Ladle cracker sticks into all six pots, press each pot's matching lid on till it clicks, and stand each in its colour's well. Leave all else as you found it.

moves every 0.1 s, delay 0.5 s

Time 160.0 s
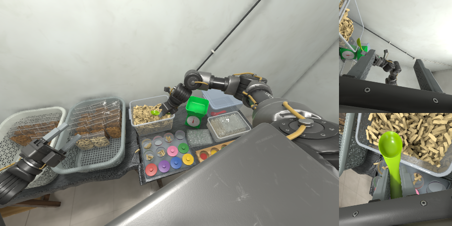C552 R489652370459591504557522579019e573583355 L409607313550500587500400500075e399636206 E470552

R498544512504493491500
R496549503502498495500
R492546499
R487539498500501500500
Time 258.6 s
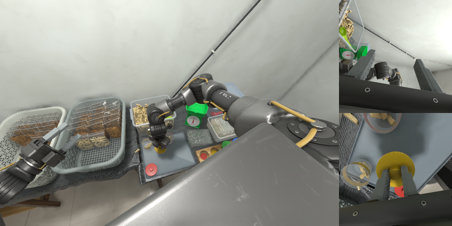C552 R482686331501600499584499446022e532590352 L409607313550500587500400500075e400636206 E470552

R490499503
hold
hold
hold
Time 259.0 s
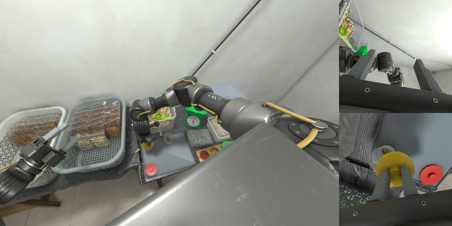C552 R464685335500600499578499437022e518589347 L409607313550500587500400500075e400636206 E470552

R500500500
R502503504
R506509510
R509513512
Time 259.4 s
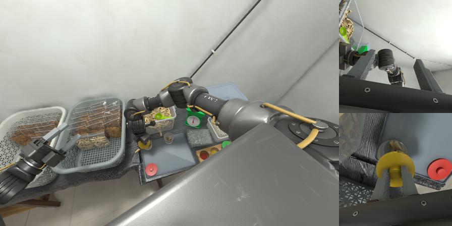C552 R461684336500600500577500436022e515589345 L409607313550500587500400500075e399636206 E470552

R507513509
R504511504
R500510501
R499509500
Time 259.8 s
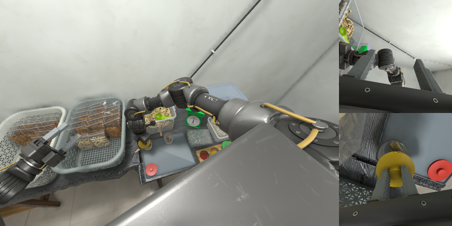C552 R462686338500600500577500436022e516589346 L409607313550500587500400500075e400636206 E470552

R500509500
R500509500
R500511499e497503496
R501512499
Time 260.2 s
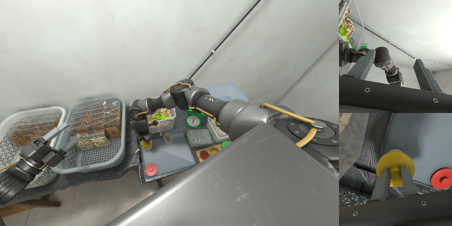C552 R464691340500600500577500436022e516592345 L409607313550500587500400500075e399636206 E470552

R501512500
R500507500
R501499500
R501485500
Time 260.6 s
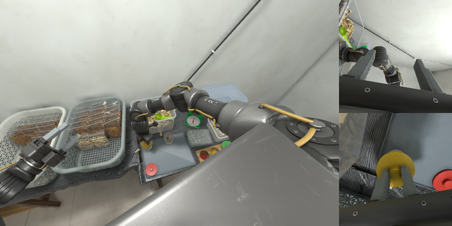C552 R463693341500600501577500436022e515593345 L409607313550500587500400500075e399636207 E470552

R501467500
R500456500
R501457499
R500468499
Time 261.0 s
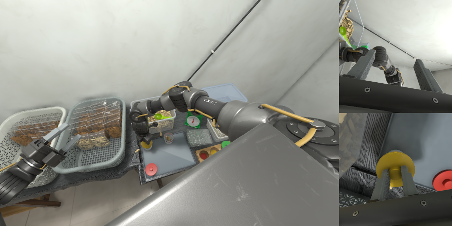C552 R464693341500600500577500436022e516592345 L409607313550500587500400500075e400636206 E470552

R500485501
R500497501
hold
hold
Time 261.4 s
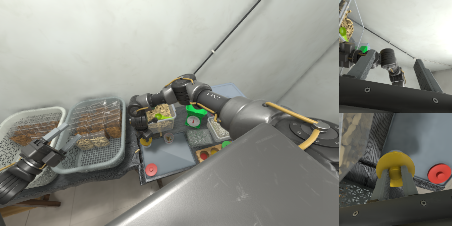C552 R464678340500600500577501436022e518584349 L409607313550500587500400500075e399636206 E470552

hold
hold
R501500500
R507500499499499500500
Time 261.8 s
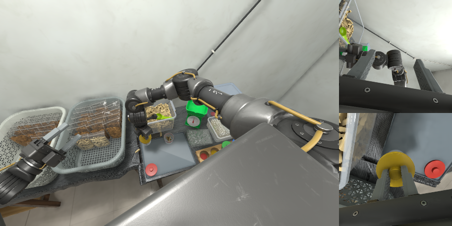C552 R464675340500600500577500436022e519582350 L409607313550500587500400500075e400636206 E470552

R517500497500498500500e512493508
R533501494500496500500e524489513
R546502491500494500500e536493515
R554502490499492500500e545498514
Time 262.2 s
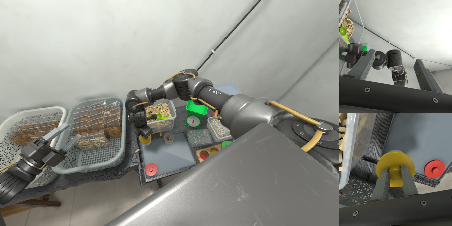C552 R464675340500600500577500436022e519582350 L409607313550500587500400500075e400636206 E470552

R557503489499492500500
R558502489499492500500
R557502489500492500500
R557502489500492499500
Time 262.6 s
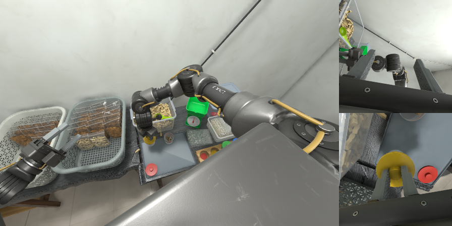C552 R476675338500600500580500440022e528579355 L409607313550500587500400500075e400636206 E470552

R556503489500492499500
R557503489499492500500
R557502489499492500500
R557502489500492500500
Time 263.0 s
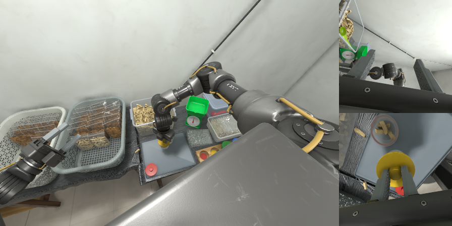C552 R499676334499600500587500450022e548580358 L409607313550500587500400500075e399636206 E470552

R556502490500492500500
R557503490500492500500
R556503491500493500500
R557504493500494500500
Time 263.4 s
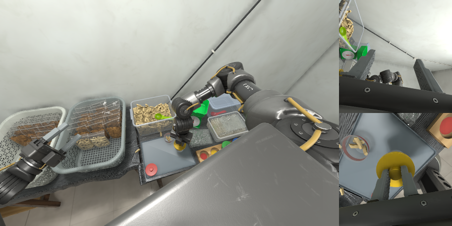C552 R525677328500600499592500461022e570580357 L409607313550500587500400500075e399636206 E470552

R557504497500496500500
R556505501
R551505503
R539505503
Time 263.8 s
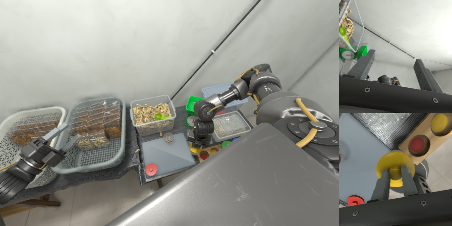C552 R548678325500600499596500471022e594578350 L409607313550500587500400500075e399636206 E470552

R526503502
R512501501
R504500501
hold
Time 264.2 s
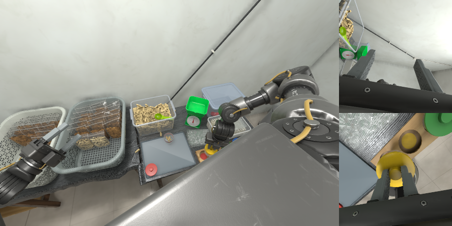C552 R568680325500600499597500474022e616572337 L409607313550500587500400500075e399636206 E470552

hold
hold
R501504503
R502509507
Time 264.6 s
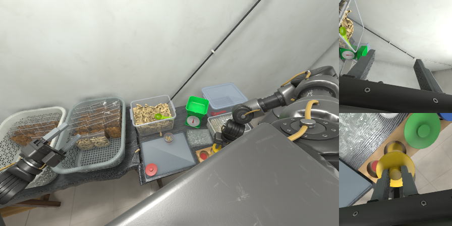C552 R575681325500600499597500474022e622569332 L409607313550500587500400500075e399636206 E470552

R503516508501500500500
R502520506
R501521503
R500520501e490511506
R500515500
